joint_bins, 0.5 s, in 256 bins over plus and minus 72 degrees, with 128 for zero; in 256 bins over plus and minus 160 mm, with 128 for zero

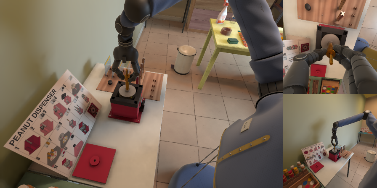R joints 137 20 -123 105 -66 38 -32, 720 -57 256, 0 0 -100, -93 -38 0, 17, tips 0 -20 177, 15 19 178, -15 19 177. Torso joints 496. Base. Camera 402 451 788, 28 -61 -74, -89 -46 5

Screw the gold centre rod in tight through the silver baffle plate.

122 131 137 127 118 124 218 3 128 128 128 128 128 128 128 128 128 127 128 128 128
